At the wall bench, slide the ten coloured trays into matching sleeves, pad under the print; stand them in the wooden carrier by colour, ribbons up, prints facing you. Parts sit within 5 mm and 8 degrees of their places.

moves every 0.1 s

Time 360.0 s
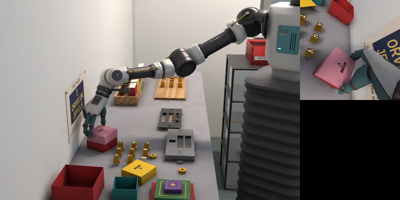C520 R444666627491599505451500413087t515495625i523597626m506597625r490541557l479541552e535605664

hold
Rr500502499l500501499
R503493501
R503484501501500500500
R505476501503501501500
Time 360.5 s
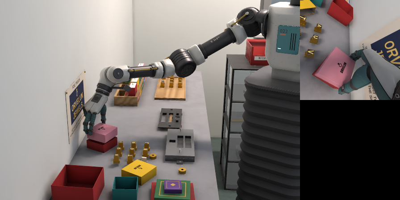C520 R444662627491599506451501413087t515495625i523597626m506597625r490543556l478542551e536606666

R508471502507503501500
R514471503514505502500
R520472504521508505500
R526476504525511507500
R527479506526512510500
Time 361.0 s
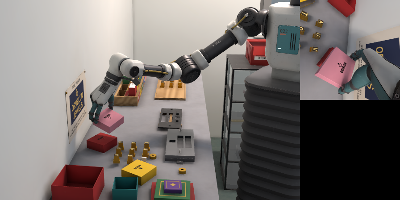C520 R453649630486591538439522424087t515495625i523597626m506597625r490543556l478542551e541614668

R528482507526510512500
R528486507526509514500
R530488508526507517500
R531491509525504519500t499512502i500493501
R532492510525501521500
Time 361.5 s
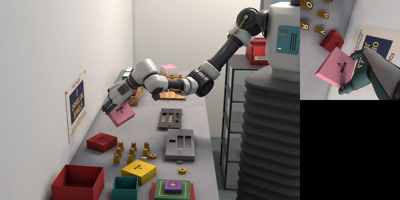C520 R466642636470560574422530445087t515495625i524597626m507597625r490543556l478542551e554627661

R535494511524498524500
R537495513522494526500
R537496515520489526500
R537497516517483525500
R538498517515479524500
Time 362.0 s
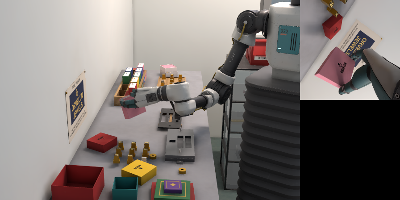C520 R483638643439513578423512438087t514495625i524597626m507597625r490543556l478542551e577641676

R538498517511475521500
R537499517508471518500t501511502m499494500
R535500517505469514500
R532502517504469510500
R529503515502470506500
